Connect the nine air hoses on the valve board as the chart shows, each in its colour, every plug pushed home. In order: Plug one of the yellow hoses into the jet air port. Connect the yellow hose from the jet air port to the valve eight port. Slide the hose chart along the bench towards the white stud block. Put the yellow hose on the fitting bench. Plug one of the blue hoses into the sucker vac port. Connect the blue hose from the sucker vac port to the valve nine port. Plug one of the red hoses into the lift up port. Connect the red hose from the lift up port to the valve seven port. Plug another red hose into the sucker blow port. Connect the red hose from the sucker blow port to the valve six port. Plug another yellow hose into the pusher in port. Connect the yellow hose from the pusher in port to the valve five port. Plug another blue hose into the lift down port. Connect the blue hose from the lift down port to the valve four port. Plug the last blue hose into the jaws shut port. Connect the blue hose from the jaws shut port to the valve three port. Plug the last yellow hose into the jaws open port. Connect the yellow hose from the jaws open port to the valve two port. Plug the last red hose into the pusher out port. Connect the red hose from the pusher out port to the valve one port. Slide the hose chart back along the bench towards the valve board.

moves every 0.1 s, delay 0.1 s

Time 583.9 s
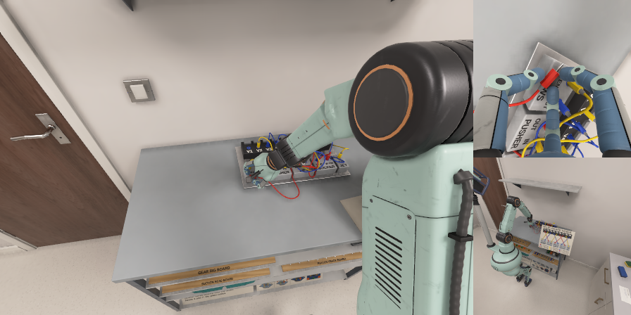C547 R517650365462586533488460591022t500481647i517510647m485510646e546526293

R502503500513489520500
R503504499514486522500
R503504499515483523500m496499501
R503505498515482523500
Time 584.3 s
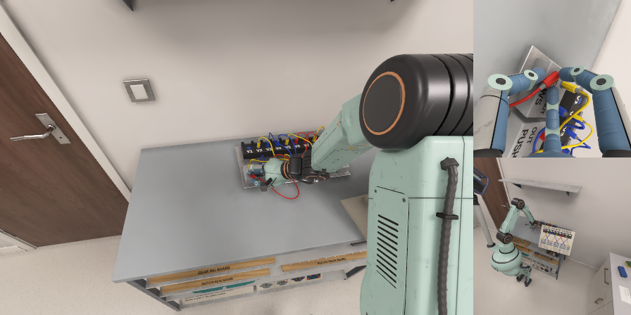C547 R517651365435565539489441580022t500481647i517509646m484510646e554532301

R503506498515480522500
R503506497514479521500m497498501
R502505497509485515500
hold
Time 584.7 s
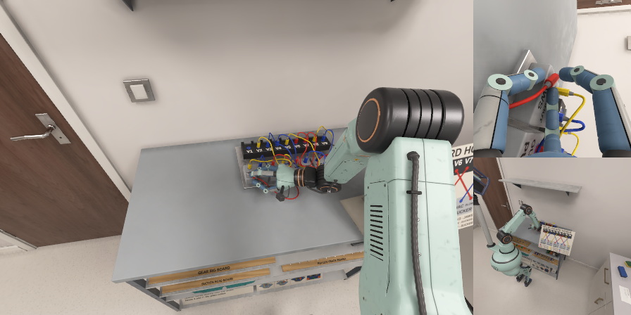C547 R518651364410533528491422561023t500481647i517509646m482511647e565551314

R499500498501498502500m499497500
Rm499497500
Rm500497500
Rt500503500i497499500m504495499
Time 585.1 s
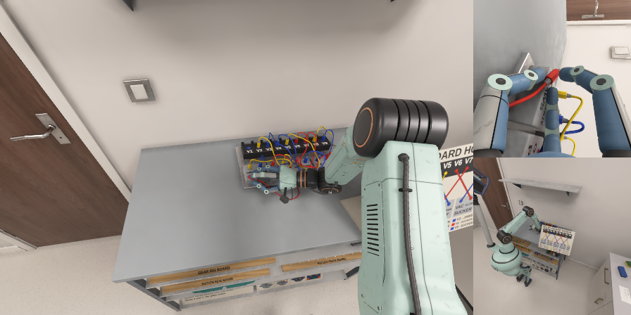C547 R518652364407526524492419558024t500481647i517509646m482511647e567555316

R498501497t500505500i496498500m506496499
R496501495i496498500m506496499
Rt500505500i496498500m505496499
R498500499t500505500i496498500m505496500
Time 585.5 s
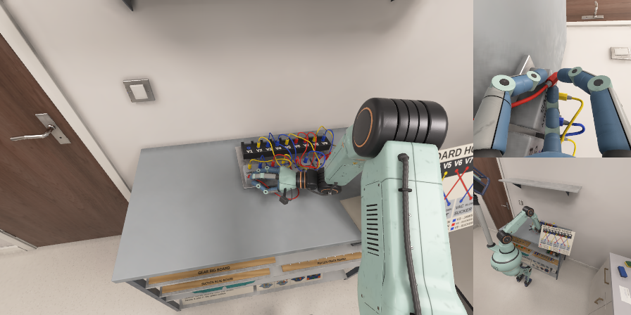C547 R517652362406526524492419558015t500485647i514508647m487509647e566554316

Rt500500499i496498500m500499500
R500500500t500499500i495497500
Rt500505498i495497497m505496497
Rt500510496i491495494m511493494
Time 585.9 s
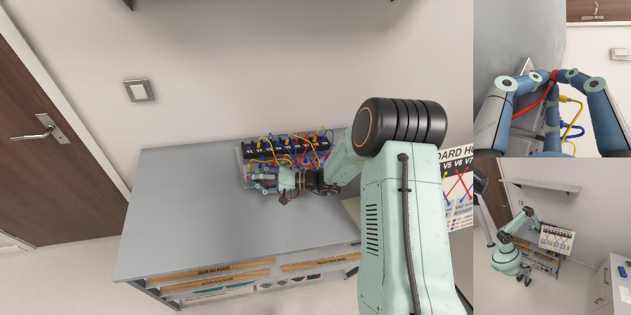C547 R517652362406526524492419558012t500486647i511506647m488508647e566554316

Ri491495494
Rm511493494
R500499500500499499500t500508496
R500484499501492496500i491495494m511492493
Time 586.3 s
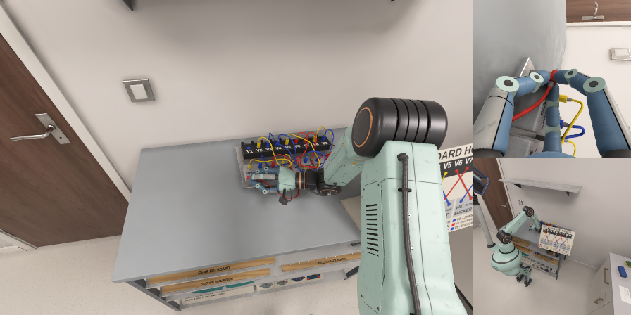C547 R517652362406526524492419558009t500488646i510506646m489508647e566554316

R500466498502482492500t500509496i490494494
R500456497503474487500t500510495i489494493m513491492
R501456497505470483500t500511495i488493493m514491492
R508462501507470481500i487493492
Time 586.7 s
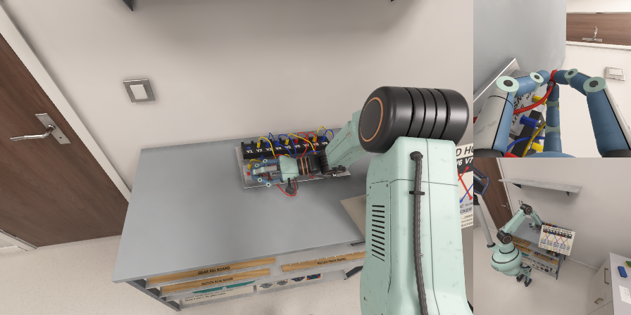C547 R517640361407536503470420551008t500488646i510506646m490507647e564546311

R516469507508472479500m514490491
R519477518510473478500
R518484529511474478500
R510491537513476477500
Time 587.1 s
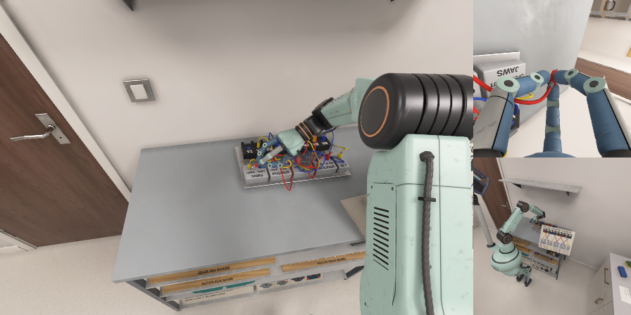C547 R524627363428564473431431521008t500489646i510506646m490508647e559540308

R501495541516477477500
R491499540518478477500
R483502538520480477500
R479504537522481478500
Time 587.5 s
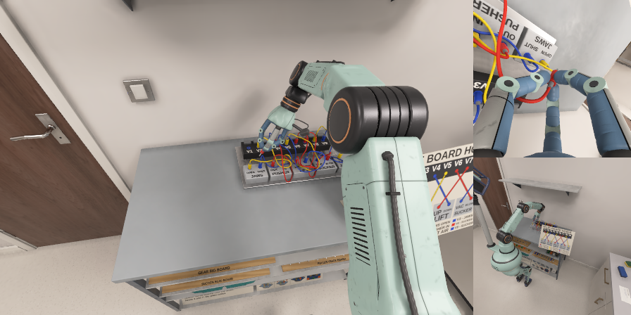C547 R526626379464588471412457481008t500488646i510506646m490507647e550548313

R478506535524482479500
R479511533526483479500
R480516531527484480500
R483529525522488486500
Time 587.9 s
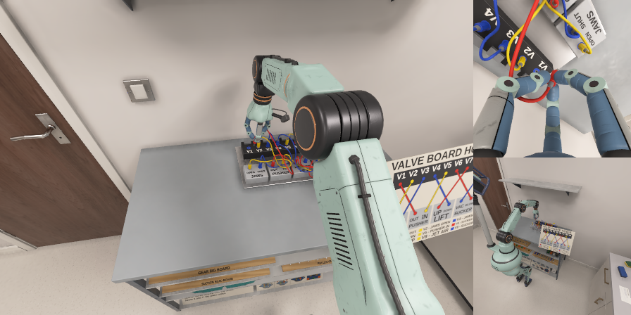C547 R519629395499600498414498449008t500488646i510506646m490507647e537550313

R487540518514492492500
R493532510508496496500
R497514504
hold
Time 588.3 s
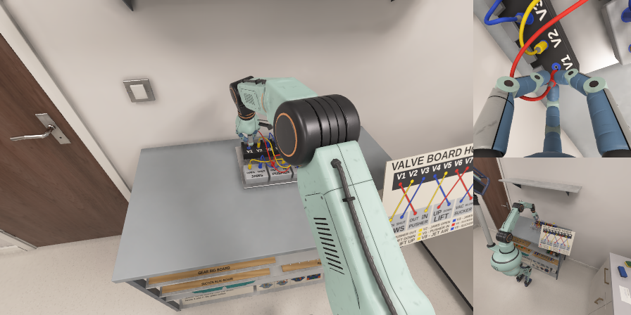C547 R514642404512597520423522440008t500488646i510506646m490507647e531552312

hold
hold
R500503501
R501504502501500500500
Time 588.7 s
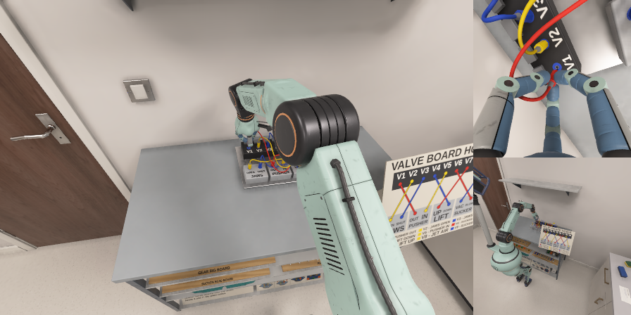C547 R514642404512597522423523441008t500488646i510506646m490507647e530551313

R501504502
R500504501
R500504500
R500504500
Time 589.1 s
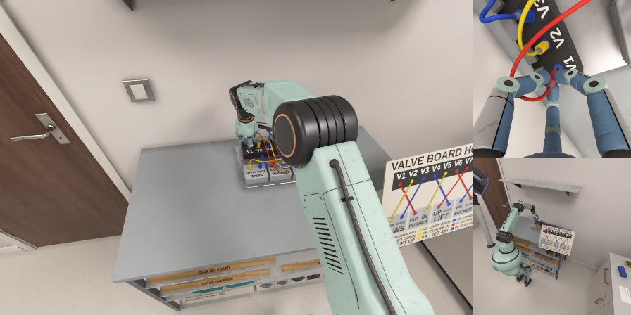C547 R514644405512597523423523441008t500488646i510506646m490507647e530552313

R500504500
R500505500
hold
hold
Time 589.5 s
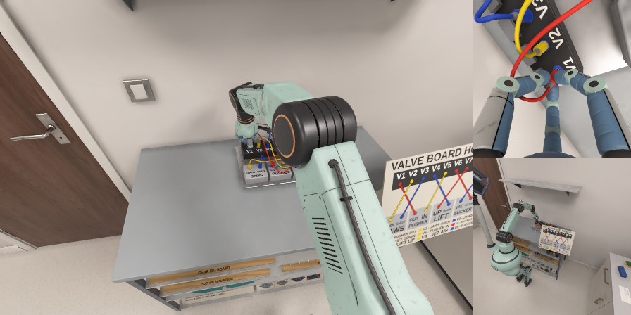C547 R514645405512597523423524441008t500488646i510505646m490507647e530553313

hold
Rt500517491i481489487m521487486
R500504500t500522486i474485480m528483478
R500506500
R500509500t500522486
R500512500
